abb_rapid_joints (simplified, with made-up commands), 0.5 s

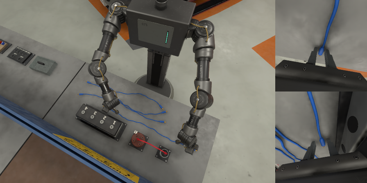R joints 74 5 -126 57 -72 -6 64, 541 -253 15, -4 -42 -91, 100 -8 -1, 37. L joints 70 21 -123 33 -59 -3 19, 609 485 15, 3 42 -91, -100 8 0, 25. Torso joints 859. Base. Camera 799 177 1191, -37 -18 -91, -36 93 -4
T_ROB_R: MoveAbsJ [73.9,4.6,-126.3,56.6,-72.4,-5.7,63.7], v10, fine, tool0;
T_ROB_R: g_MoveTo 37.0;
T_ROB_L: MoveAbsJ [70.1,20.8,-123.2,32.7,-58.6,-3.2,18.8], v10, fine, tool0;
T_ROB_L: g_MoveTo 25.1;
Set_torso [858.7];
Set_base [0.0,0.0,0.0];

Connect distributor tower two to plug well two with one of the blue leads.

T_ROB_R: MoveAbsJ [73.8,4.6,-126.2,56.4,-72.5,-5.6,64.0], v10, fine, tool0;
T_ROB_R: g_MoveTo 0.1;
T_ROB_L: MoveAbsJ [69.9,20.7,-123.2,32.3,-58.4,-3.1,18.7], v10, fine, tool0;
T_ROB_L: g_MoveTo 0.1;
Set_base [0.1,0.0,0.0];
